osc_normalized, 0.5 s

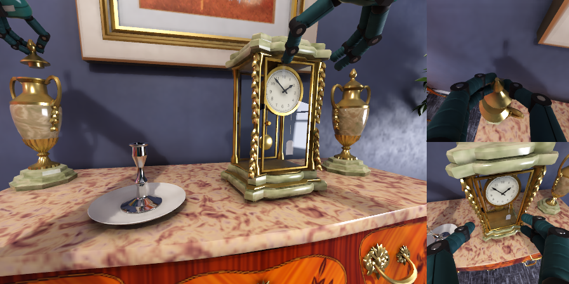R 551 82 1219, 65 55 -53, 64 -77 0, 80, tips 0 -49 145, 12 48 146, -12 48 146. L 334 798 1322, 46 65 -60, 81 -58 0, 10, tips 0 16 145, 12 -10 146, -12 -13 146. Camera 185 52 1106, 82 55 -12, 56 -83 0

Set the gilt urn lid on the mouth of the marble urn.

[0.000, -0.001, 0.000, 0.000, 0.000, 0.000, -0.28, 0.000, 0.000, 0.000, 0.000, 0.000, 0.000, 0.000, 0.000, 0.000, -0.024, 0.010, -0.135, 0.002, 0.130, 0.000, 1.00, 0.000, 0.000, 0.000, 0.000, 0.000, 0.000, 0.000, 0.000, 0.000]
